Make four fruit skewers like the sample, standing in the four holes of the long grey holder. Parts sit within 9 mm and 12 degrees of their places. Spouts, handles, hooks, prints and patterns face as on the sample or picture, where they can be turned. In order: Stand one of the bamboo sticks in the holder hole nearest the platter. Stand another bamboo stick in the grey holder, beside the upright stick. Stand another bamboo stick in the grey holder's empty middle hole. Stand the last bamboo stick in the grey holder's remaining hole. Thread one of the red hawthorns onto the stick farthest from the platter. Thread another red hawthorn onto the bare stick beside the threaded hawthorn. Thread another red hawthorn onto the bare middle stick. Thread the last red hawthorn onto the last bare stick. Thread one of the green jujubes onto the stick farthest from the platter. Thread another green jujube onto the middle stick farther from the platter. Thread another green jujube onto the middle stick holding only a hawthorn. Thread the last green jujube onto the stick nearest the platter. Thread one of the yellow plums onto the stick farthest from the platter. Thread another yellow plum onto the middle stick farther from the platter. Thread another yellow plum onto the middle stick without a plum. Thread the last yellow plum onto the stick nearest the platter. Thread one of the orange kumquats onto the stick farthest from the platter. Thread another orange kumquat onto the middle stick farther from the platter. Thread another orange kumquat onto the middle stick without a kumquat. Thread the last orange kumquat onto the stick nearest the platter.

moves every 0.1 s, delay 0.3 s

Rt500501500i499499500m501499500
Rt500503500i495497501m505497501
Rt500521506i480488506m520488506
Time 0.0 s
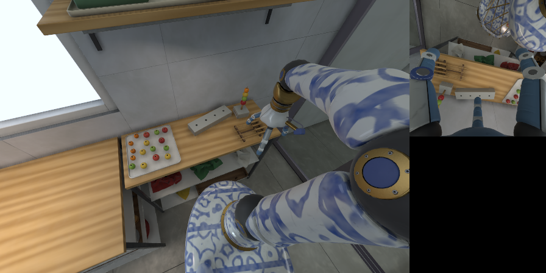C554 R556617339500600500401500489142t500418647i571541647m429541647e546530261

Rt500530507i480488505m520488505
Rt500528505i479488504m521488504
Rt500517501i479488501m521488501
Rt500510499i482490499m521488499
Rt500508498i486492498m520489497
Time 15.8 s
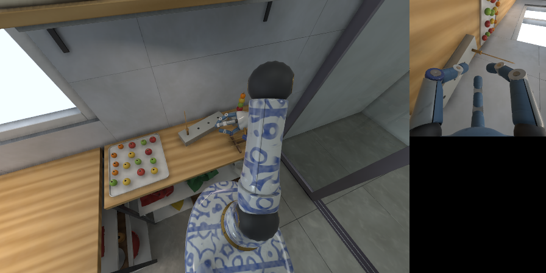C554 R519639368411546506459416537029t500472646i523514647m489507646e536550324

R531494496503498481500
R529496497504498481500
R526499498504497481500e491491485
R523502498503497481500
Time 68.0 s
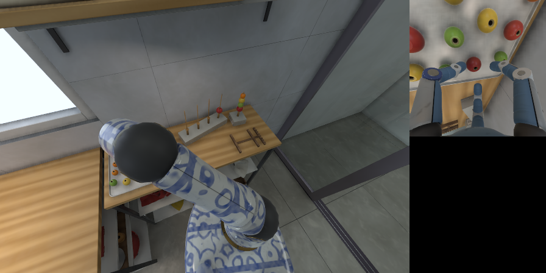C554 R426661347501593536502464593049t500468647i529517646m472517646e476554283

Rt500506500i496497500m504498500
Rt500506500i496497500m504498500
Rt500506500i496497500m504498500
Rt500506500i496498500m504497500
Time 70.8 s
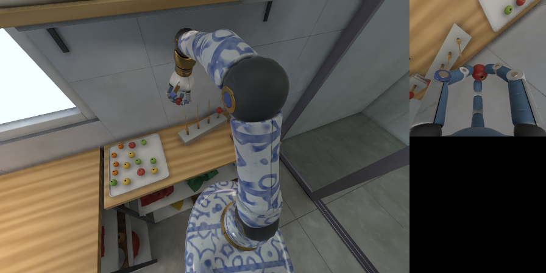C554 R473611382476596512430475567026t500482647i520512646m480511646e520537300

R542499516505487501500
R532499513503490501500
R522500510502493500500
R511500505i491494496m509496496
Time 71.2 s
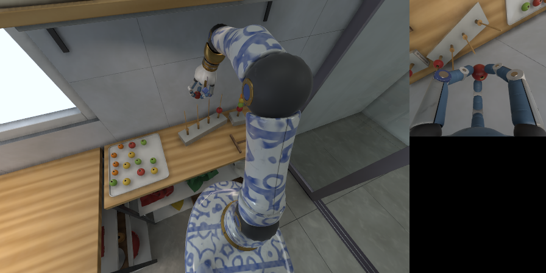C554 R494609390470594515419466548026t500482647i520512646m480511646e528536301

hold
R500500500500500500500
hold
hold
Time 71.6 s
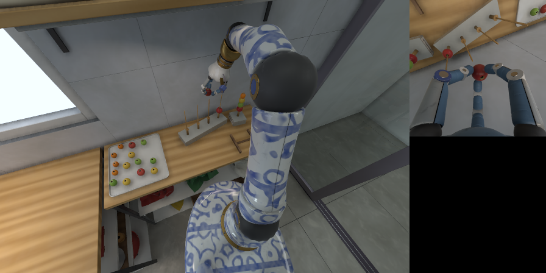C554 R504609395467593515415464538026t500482647i520512646m481512646e531537305

R501504498500500503500
R502509497500500506500
R503510498499500508500
R503510498499500508500
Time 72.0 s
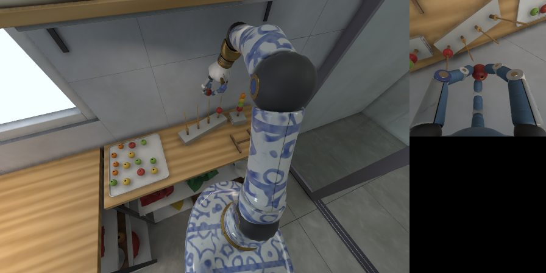C554 R504609395467593515415464538026t500482647i520511646m481512646e531537305

R502512499500500506500
R501514499
R501521500
R500529501
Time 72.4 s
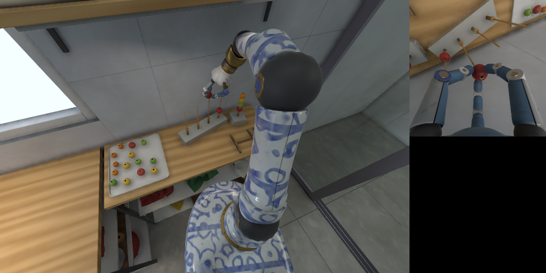C554 R505613394458590514419456539026t500482647i520511646m481512646e534538305

R499532502e496505510
R499530499
R499532499
R500533500
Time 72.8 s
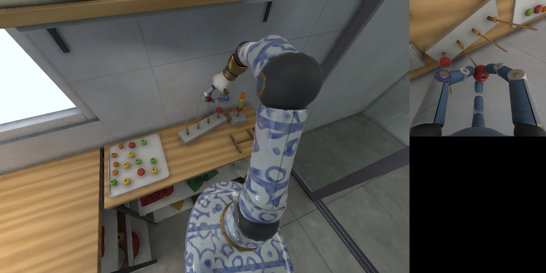C554 R505621394455588514420453538027t500484646i521513646m481514646e535539307

R500533500
R499531500
R499530500
R499527500
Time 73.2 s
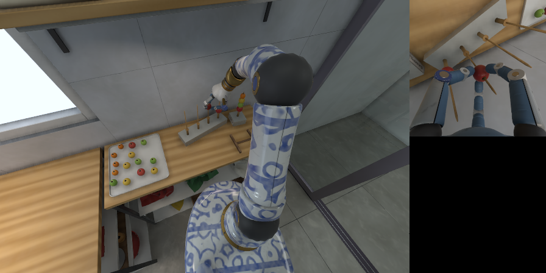C554 R505633394455588514420453538027t500484646i521513646m481514646e534541312

R499522500
R499516500
R499510500t500506497i490494496m508494497
hold
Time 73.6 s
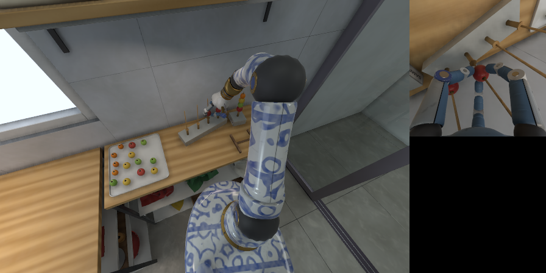C554 R505645394455588514420454538027t500484646i521513646m481514645e534544316

hold
R499501500t500504498i492495497m506496498
R499498500t500501499i497498499m502499499
R499490500t500499500i501500500m499500500
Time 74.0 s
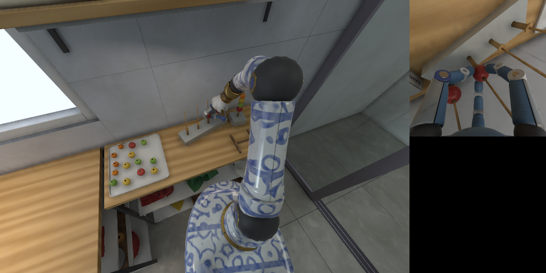C554 R506648394456588514420454538027t500484645i521513646m481513646e535545318

R499480500i501501500m499501500
R499466499t500499500i502501500m499501500
R500455500t500498500i502501500m498501500
R500449500t500491500i505503500m495503500
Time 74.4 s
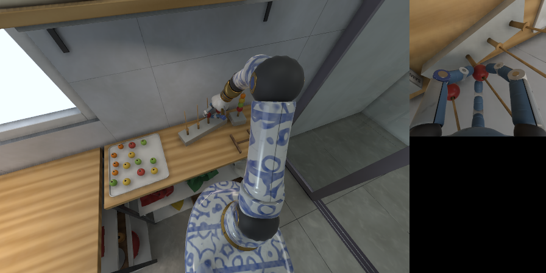C554 R505645393456589514420454539030t500483646i522513647m480514646e535545317

R498448498t500485501i509505500m489505501
R488458490t500486501i507504500m491503501
R476472480500501499500i503501500m495501501
R464484473500502498500
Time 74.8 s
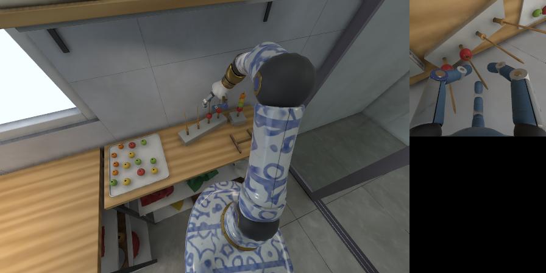C554 R505626393456589514420454538039t500477646i526516647m476516646e534540309

R458492469500503498500
R454496469500504498500
R453497471500503497500
R452498473500503497500
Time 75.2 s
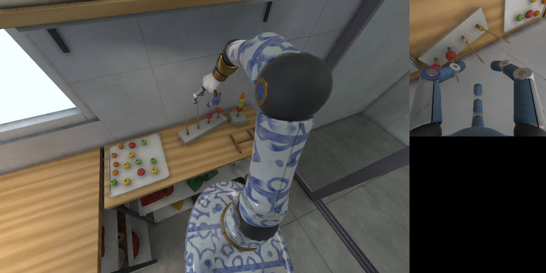C554 R494614384458589516420456540055t500465647i531518647m469518647e531535298

R451500475500503498500
R450502477500504498500
R449504479500504498500
R448506482501504498500
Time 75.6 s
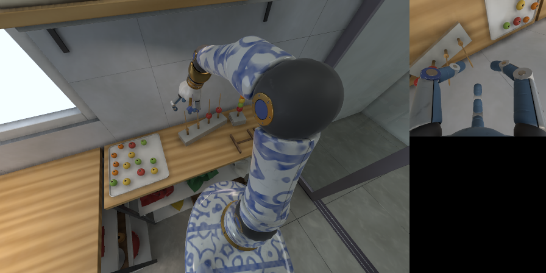C554 R473614371463591518420459544055t500465647i531518647m469518647e527532289

R448509485501504498500
R448513489500504498500
R448516492500504498500
R449520495500504499500e464516513
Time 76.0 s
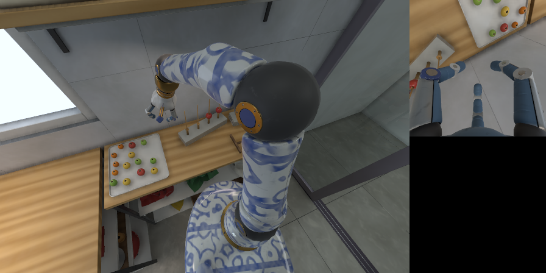C554 R451616362468592521422461548055t500465647i531518647m469518647e522532288

R451524496500503500500
R455529499500503500500
R458534501500503500500
R462539501500503501500
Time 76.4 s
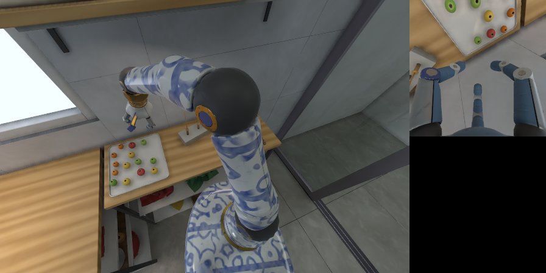C554 R428624359472593522423464553055t500465647i531518647m469518647e508538295

R467543500499503501500
R475544498499502502500
R482543497
R490535497
